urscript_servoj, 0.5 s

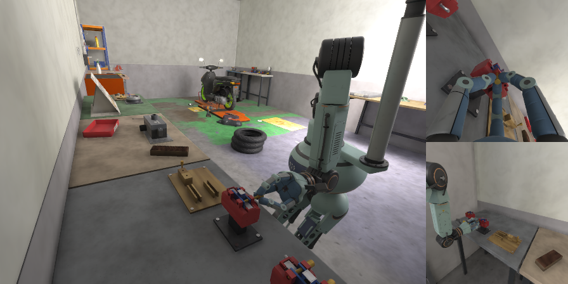R joints -50 50 126 32 -96 55, 435 363 107, 95 30 5, 23 -83 50, 4, tips 0 -10 145, 10 6 146, -7 4 145. Torso joints 285. Base. Camera 658 754 428, -21 -90 -38, -98 21 4
servoj([-0.8803, 0.8688, 2.2001, 0.5646, -1.6842, 0.9639])
rq_move(247)
set_thumb([0.000, -0.010, 0.145])
set_index([0.010, 0.006, 0.146])
set_middle([-0.007, 0.004, 0.145])
set_torso([0.285])
set_base([0.000, 0.000, 0.0000])

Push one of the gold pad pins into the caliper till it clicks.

servoj([-0.8643, 0.8681, 2.1741, 0.5472, -1.6611, 0.9523])
rq_move(193)
set_thumb([0.001, 0.017, 0.126])
set_index([-0.025, -0.014, 0.114])
set_middle([0.026, -0.015, 0.113])
set_base([0.000, 0.000, -0.0002])
